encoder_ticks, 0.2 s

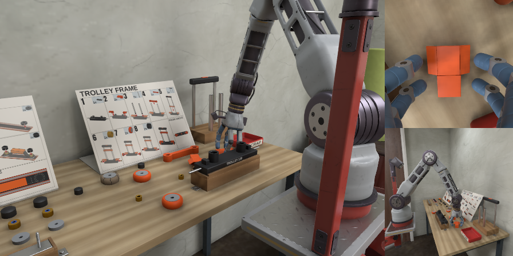R joints 22 34 120 26 28 -21, 763 -133 29, 9 19 -98, 91 -42 0, 62, tips 18 -40 147, 18 39 147, -18 39 147, -18 -39 147. Torso joints 343. Base. Camera 55 660 426, 72 -63 -28, -66 -75 0
2302,2433,3412,2346,2367,1812,62,18,-40,147,18,39,147,-18,39,147,-18,-39,147,343,0,0,2048

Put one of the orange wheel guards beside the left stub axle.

2300,2440,3413,2354,2359,1805,62,18,-40,146,18,38,147,-18,39,147,-18,-38,147,343,0,0,2048
